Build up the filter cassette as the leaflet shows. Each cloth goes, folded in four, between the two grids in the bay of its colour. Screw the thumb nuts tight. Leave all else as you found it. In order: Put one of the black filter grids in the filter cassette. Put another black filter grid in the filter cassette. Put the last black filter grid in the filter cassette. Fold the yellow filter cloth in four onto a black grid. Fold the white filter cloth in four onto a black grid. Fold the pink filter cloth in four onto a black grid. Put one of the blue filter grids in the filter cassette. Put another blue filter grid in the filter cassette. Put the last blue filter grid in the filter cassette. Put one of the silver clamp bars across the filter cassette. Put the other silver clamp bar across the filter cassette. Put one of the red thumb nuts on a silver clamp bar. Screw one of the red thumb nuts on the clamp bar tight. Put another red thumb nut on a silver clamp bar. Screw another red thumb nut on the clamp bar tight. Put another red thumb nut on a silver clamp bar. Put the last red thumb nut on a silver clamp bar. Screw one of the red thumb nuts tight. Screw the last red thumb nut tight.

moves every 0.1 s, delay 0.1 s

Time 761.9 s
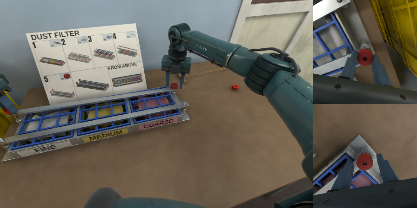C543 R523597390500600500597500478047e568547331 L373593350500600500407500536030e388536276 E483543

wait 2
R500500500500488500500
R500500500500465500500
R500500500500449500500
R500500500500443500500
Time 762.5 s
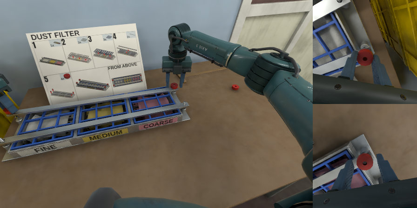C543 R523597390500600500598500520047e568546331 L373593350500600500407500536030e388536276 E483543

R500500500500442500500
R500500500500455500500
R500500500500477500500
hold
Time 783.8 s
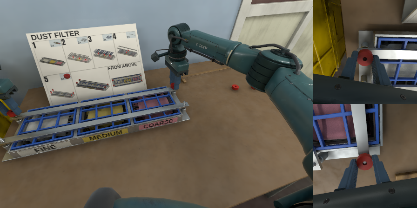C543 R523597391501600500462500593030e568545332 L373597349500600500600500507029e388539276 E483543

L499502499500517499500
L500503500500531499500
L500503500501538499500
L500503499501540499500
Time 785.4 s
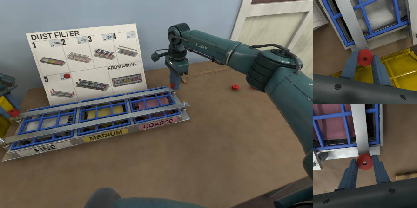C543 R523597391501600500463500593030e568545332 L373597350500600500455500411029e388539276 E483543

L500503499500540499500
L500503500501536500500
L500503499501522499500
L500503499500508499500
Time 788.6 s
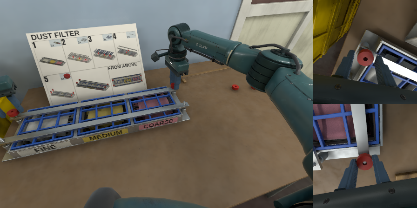C543 R523597391501600500463500593030e568545332 L374597349500600500575500566042e388540276 E483543

L500500500499444500500
L500500501499444500500
L500500500500444501500
L500500500500444501500e498495499
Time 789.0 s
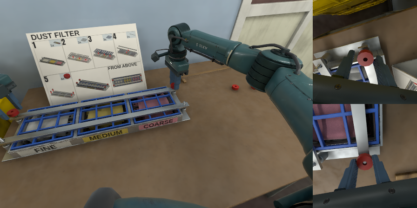C543 R523597391501600500463500593030e568545332 L374597349500600500503500600042e388540276 E483543

L500500500499444500500
L500500500499444499500
L500500500500444500500
L500500499500448500500
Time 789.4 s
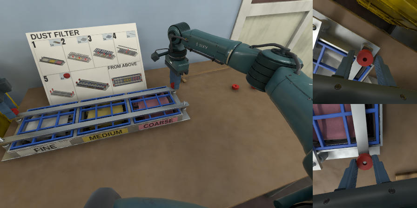C543 R523597390501600500463500593030e568544332 L373597349500600500430500571042e388539276 E483543

L500500500500466500500
hold
hold
hold
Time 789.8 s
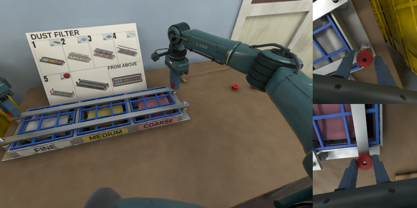C543 R523597391501600500463500593030e568544332 L373597349500600500408500538042e388539275 E483543

L501500500499496500500
L501500501499493500500
L500499501500494500500
hold
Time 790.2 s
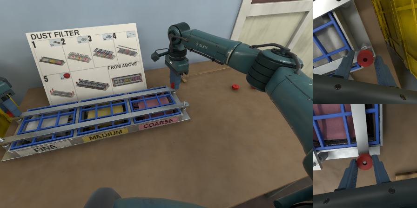C543 R523597391501600500463500593030e568544332 L374597350500600500405500532042e388539276 E483543

L500500500
hold
hold
hold
L500500500500501500478
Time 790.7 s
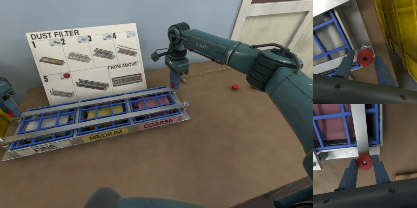C543 R523597391501600500463500593030e568544332 L374597350500600500405500531042e388539276 E483543

hold
L500500500500500500500
hold
hold
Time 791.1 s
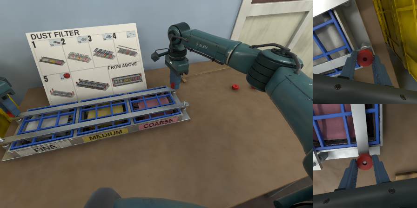C543 R523597391501600500463500593030e569544332 L374597350500600500405500532030e388539276 E483543

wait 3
L500500500500519500500
L500500500500539500500
L500500500500548500500
L500500500501548500500
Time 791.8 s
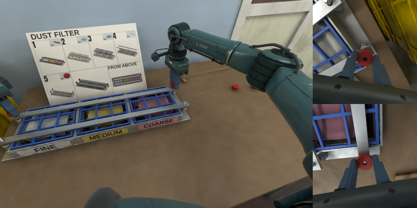C543 R523597391501600500463500593030e568544332 L374597350500600500422500563030e388539276 E483543

L500500500501548500500
L500500500501548500500
L500500500501548500500
L500500500501548500500
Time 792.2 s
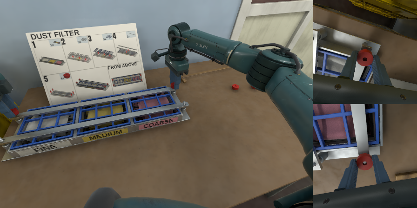C543 R523597391501600500463500593030e569544332 L374597350500600500472500596030e388539276 E483543

L500500500501548500500
L500500500501548500500
L500500500501548499500
L500500500501548499500
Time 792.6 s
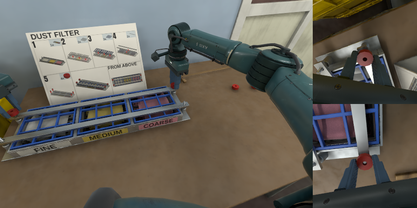C543 R523597391501600500463500593030e569544332 L374597349500600500548501588030e388539276 E483543

L500500501501548500500
L500500501501548500500
L500500501501548499500
L500500501501548499500
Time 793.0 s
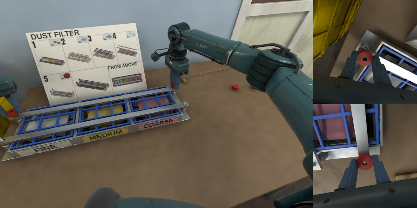C543 R523597391501600500463500593030e568544332 L374597349500600500593501537030e388539276 E483543

L500500501501549499500
L500500501501549500500
L500500501501548500500
L501500501501548499500
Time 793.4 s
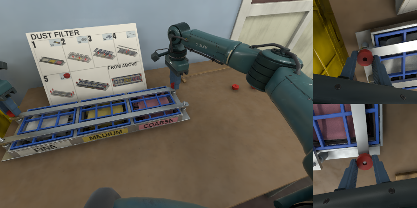C543 R523597391501600500463500593030e569544332 L374597349499600500595500468030e388540276 E483543

L501500501501548499500
L501500501501548500500
L501500500501548500500
L501500500500548500500
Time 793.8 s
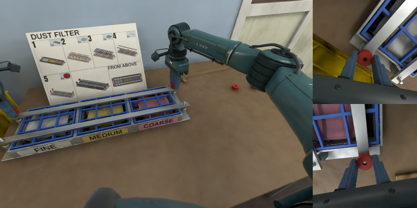C543 R523597391501600500463500593030e569544332 L374597349500600500552500415030e388540276 E483543

L501500500500548500500
L501500500501549499500
L501500500500549499500
L501500500500548500500
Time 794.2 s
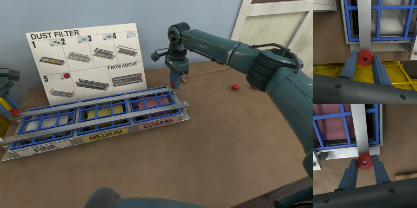C543 R523597391501600500463500593030e569544332 L374597349500600500485500401030e388540276 E483543

L501500500501548500500
L501500500501545500500
L501500500500529499500
hold
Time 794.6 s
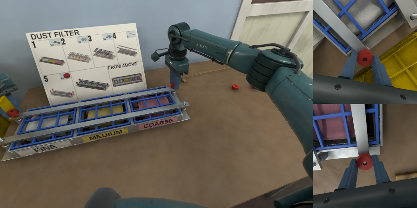C543 R523597391501600500463500593030e569544332 L374597350499600500428500431030e388540276 E483543

hold
hold
L501500500500500500512
hold
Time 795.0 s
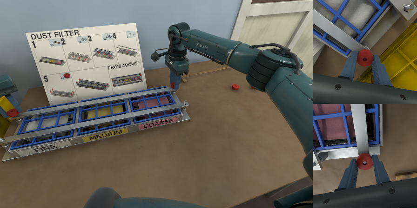C543 R523597391501600500463500593030e569544332 L374597350500600500425499433030e388540276 E483543

hold
hold
hold
hold
hold
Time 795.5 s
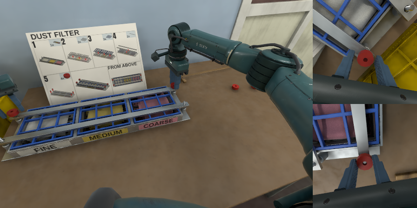C543 R523597391501600500463500593030e568544332 L374597350500600500425500433042e388540276 E483543

L499500500500478500500
L499499500500455500500
L500500500500445500500
L501500500500444500500
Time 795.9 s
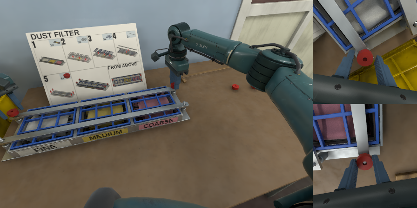C543 R523597391501600500463500593030e569544332 L374597350500600500467500405042e388540276 E483543

L500500500499444500500e501496500
L500500500499444500500
L500499500500444500500
L500500500500444500500
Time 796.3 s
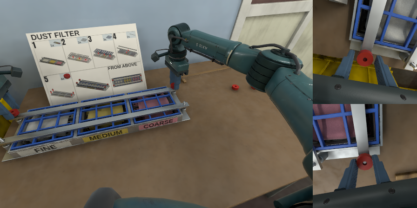C543 R523597391501600500463500593030e568545332 L374598350500600500546500411042e388539276 E483543

L500500500500444500500
L500500500499444500500
L500500500499444500500
L500500500500444500500
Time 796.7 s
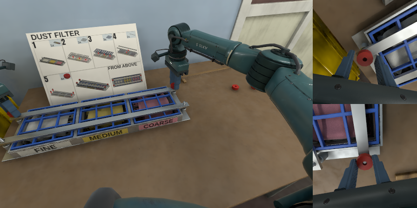C543 R523597391501600500463500593030e569545332 L374597350500600500596500473042e388540276 E483543

L500500500500444500500
L500500499499444500500
L501500500499444500500
L500500500499444500500
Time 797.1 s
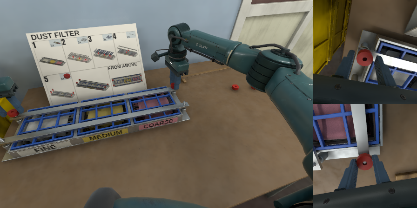C543 R523597391501600500463500593030e568545332 L374597349500600500586500551042e388540276 E483543

L500500500500444500500
L500500500500444500500
L500501500499444500500
L500500500499444500500
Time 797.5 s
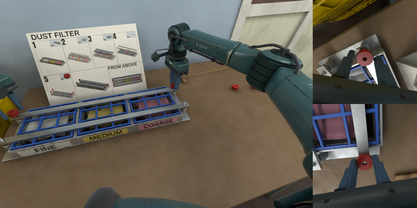C543 R523597391501600500463500593030e568545332 L374597350500600500532500595042e388540276 E483543

L500500500499445500500
L499500500500444500500
L500500500499444500500
L500500500499444500500
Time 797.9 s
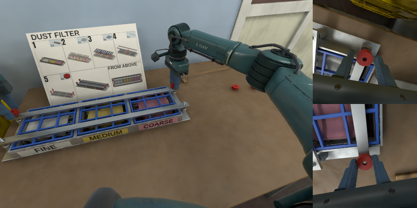C543 R523597391501600500463500593030e569545332 L374598350500600500445500583042e388540276 E483543

L501500500499444500500
L500500500500448500500
L500500500500467500500
L500500500500487500500
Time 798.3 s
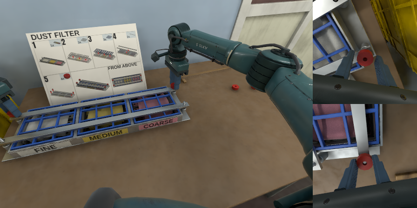C543 R523597391501600500463500593030e568545332 L374598350500600500405500530042e388540276 E483543

hold
hold
L500500500500500500478
hold
hold
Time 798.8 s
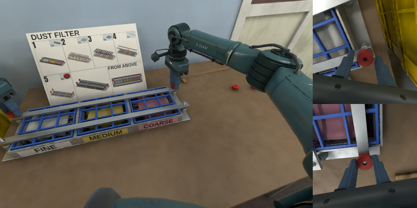C543 R523597391501600500463500593030e568545332 L374598350500600500404500527037e388540276 E483543

hold
hold
hold
L500500500500520500500
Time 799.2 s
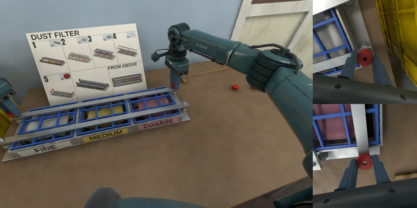C543 R523597391501600500463500593030e569545332 L374598350500600500404500527031e388540276 E483543

L500500500500539500500
L500500500500548500500
L500500500501548500500
L500500500501548500500
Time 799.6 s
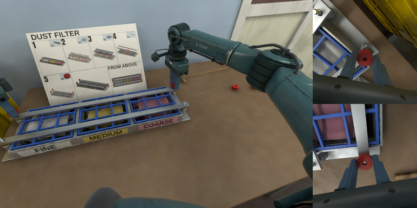C543 R523597391501600500463500593030e568545332 L374598350500600500438500578031e388540276 E483543

L500500500501548500500
L500500500501548500500
L500500500501548500500
L500500500501548500500
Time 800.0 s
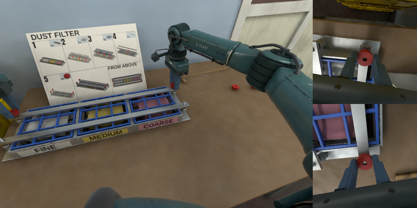C543 R523597391501600500463500593030e569545332 L374598349500600500502500600031e388540276 E483543

L500500500501548500500
L500500500501548500500
L500500500501548499500
L500500500501548499500
